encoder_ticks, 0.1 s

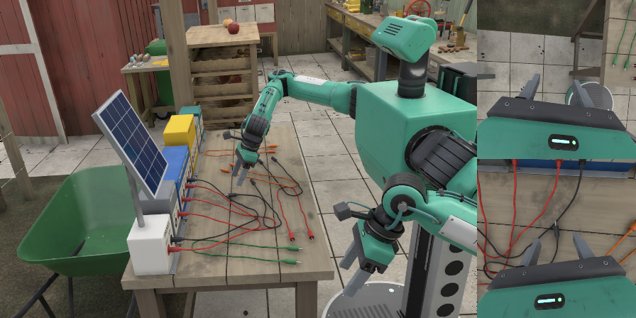R joints 93 57 -100 125 64 -72 66, 551 -233 918, 42 4 -91, 12 -99 1, 66. L joints 129 105 -108 135 90 -87 17, 397 449 1034, 41 -10 -91, -25 -97 0, 66. Torso joints 584. Base. Camera 647 1039 1610, -8 -90 -44, -99 12 -8
3109,2696,910,3468,2778,1227,2798,66,3520,3238,824,3582,3075,1055,2247,66,584,0,0,2048

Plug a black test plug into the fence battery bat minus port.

3100,2695,908,3468,2763,1233,2809,26,3520,3238,824,3582,3075,1054,2247,66,583,0,0,2048
